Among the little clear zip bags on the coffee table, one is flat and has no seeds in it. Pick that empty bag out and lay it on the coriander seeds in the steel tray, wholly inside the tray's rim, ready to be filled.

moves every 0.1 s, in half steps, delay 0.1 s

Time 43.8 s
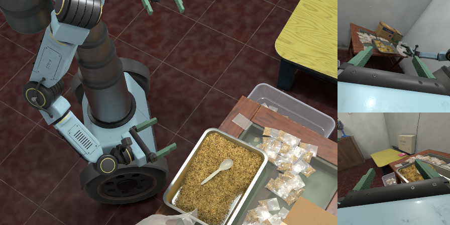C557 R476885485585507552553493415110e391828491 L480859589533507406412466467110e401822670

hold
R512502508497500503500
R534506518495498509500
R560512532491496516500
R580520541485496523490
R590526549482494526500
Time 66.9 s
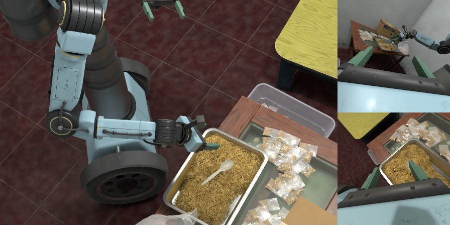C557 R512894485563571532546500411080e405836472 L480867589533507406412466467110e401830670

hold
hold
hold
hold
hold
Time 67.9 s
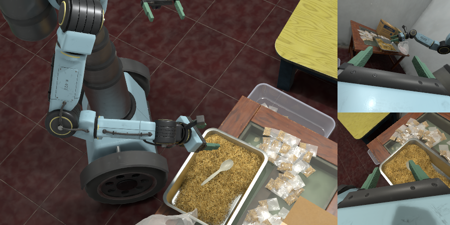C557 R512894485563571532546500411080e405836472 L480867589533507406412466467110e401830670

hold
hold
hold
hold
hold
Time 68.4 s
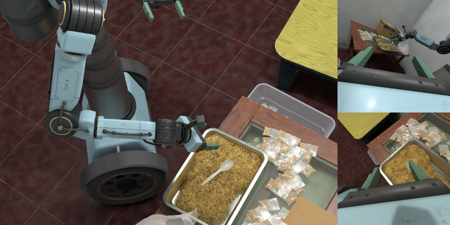C557 R512894485563571532546500411080e405836472 L480867589533507406412466467110e401830670

hold
hold
hold
hold
hold
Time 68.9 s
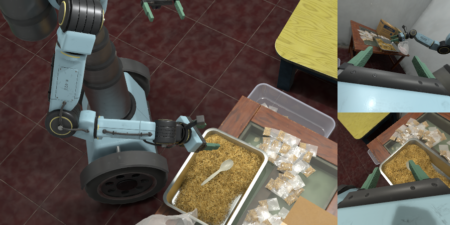C557 R512894485563571532546500411080e405836472 L480867589533507406412466467110e401830670

hold
hold
hold
hold
hold
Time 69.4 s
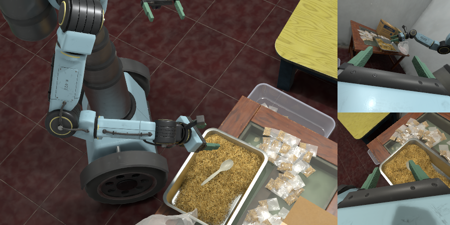C557 R512894485563571532546500411080e405836472 L480867589533507406412466467110e401830670

hold
hold
hold
hold
hold
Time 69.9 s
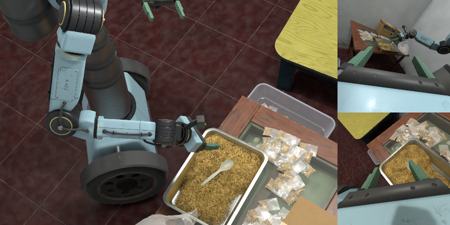C557 R512894485563571532546500411080e405836472 L480867589533507406412466467110e401830670

hold
hold
hold
hold
hold
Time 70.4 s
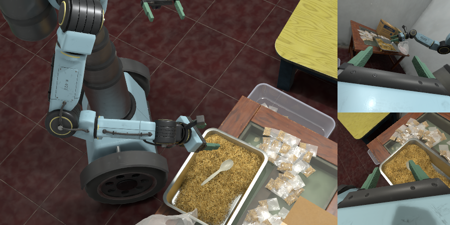C557 R512894485563571532546500411080e405836472 L480867589533507406412466467110e401830670

hold
hold
hold
hold
hold
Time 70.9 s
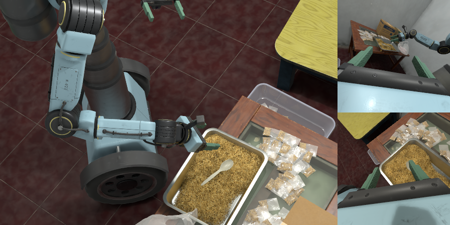C557 R512894485563571532546500411080e405836472 L480867589533507406412466467110e401830670

hold
hold
hold
hold
hold
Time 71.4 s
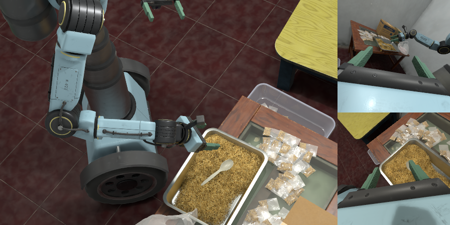C557 R512894485563571532546500411080e405836472 L480867589533507406412466467110e401830670

hold
hold
hold
hold
hold
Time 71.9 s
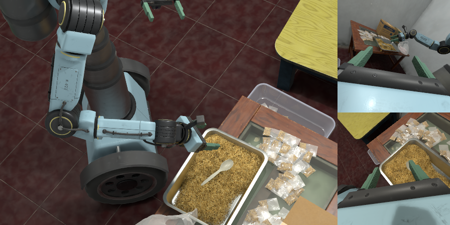C557 R512894485563571532546500411080e405836472 L480867589533507406412466467110e401830670

done
